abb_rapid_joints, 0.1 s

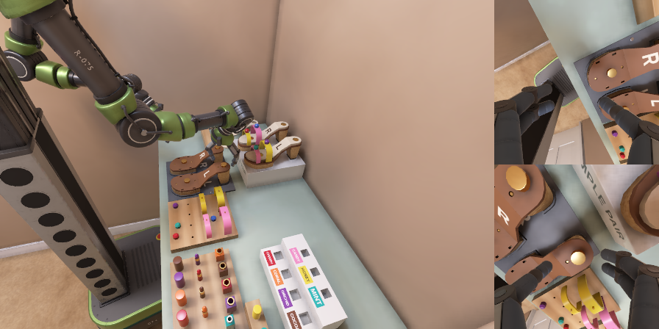R joints -9 13 72 31 -110 54, 479 -100 929, 1 0 -100, 76 -65 1, 70, tips 0 -44 143, 12 42 144, -12 44 146. L joints -28 -35 122 12 -47 161, 268 103 966, 0 0 -100, 74 -67 0, 65, tips 0 41 142, 12 -43 145, -12 -38 140. Torso joints 835. Base. Camera 188 -795 1539, 39 66 -64, 88 -47 5
T_ROB_R: MoveAbsJ [-9.3,12.6,72.3,31.5,-109.7,54.1], vmax, fine, tool0;
T_ROB_R: g_MoveTo 69.6;
T_ROB_R: Set_thumb [0.0,-43.7,142.8];
T_ROB_R: Set_index [11.5,42.1,143.8];
T_ROB_R: Set_middle [-11.5,43.9,145.5];
T_ROB_L: MoveAbsJ [-28.2,-35.4,121.6,11.9,-47.5,161.2], vmax, fine, tool0;
T_ROB_L: g_MoveTo 64.7;
T_ROB_L: Set_thumb [0.0,41.2,141.5];
T_ROB_L: Set_index [11.5,-43.0,144.9];
T_ROB_L: Set_middle [-11.5,-38.3,140.4];
Set_torso [834.5];
Set_base [0.0,0.0,0.0];

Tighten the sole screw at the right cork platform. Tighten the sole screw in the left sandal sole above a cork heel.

T_ROB_R: MoveAbsJ [-9.4,13.3,70.5,30.8,-110.0,51.9], vmax, fine, tool0;
T_ROB_R: g_MoveTo 46.7;
T_ROB_R: Set_thumb [0.0,-30.7,129.8];
T_ROB_R: Set_index [11.5,30.1,130.9];
T_ROB_R: Set_middle [-11.5,30.9,130.5];
T_ROB_L: MoveAbsJ [-28.7,-25.2,114.0,11.1,-50.0,162.5], vmax, fine, tool0;
T_ROB_L: g_MoveTo 44.0;
T_ROB_L: Set_thumb [0.0,30.2,129.5];
T_ROB_L: Set_index [11.5,-31.0,130.9];
T_ROB_L: Set_middle [-11.5,-27.3,130.4];
